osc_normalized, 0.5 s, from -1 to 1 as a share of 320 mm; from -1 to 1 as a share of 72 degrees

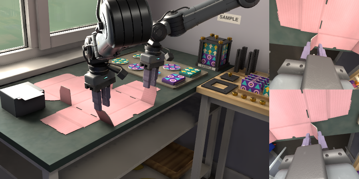R 111 -129 829, 0 8 -100, -1 -100 -8, 27. L 113 131 828, 0 -8 -100, 0 -100 8, 28. Base. Camera -604 844 1330, 58 -71 -40, -76 -64 4

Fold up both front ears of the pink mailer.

[0.000, 0.151, 0.002, 0.053, 0.001, 0.000, 0.45, 0.000, -0.149, 0.001, -0.056, -0.006, 0.004, 0.23, 0.000, 0.000, 0.000]
